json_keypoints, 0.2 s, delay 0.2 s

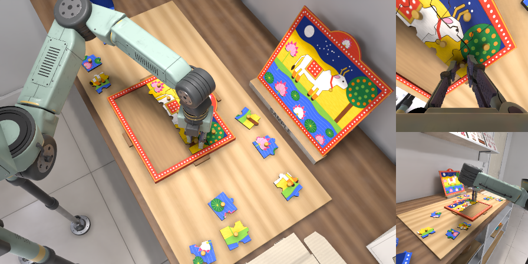R 631 -103 870, 0 0 -100, 76 -66 0, 22. Base. Camera 406 -505 1764, 24 41 -88, 87 -50 0
{"arm": {"points": [631.2, -102.9, 989.6, 614.9, -89.3, 869.6, 646.8, -117.0, 869.6]}, "base": [0.0, 0.0, 0.000]}

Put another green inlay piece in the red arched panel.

{"arm": {"points": [626.9, -132.8, 1016.9, 600.4, -109.9, 896.9, 652.7, -156.5, 896.9]}}
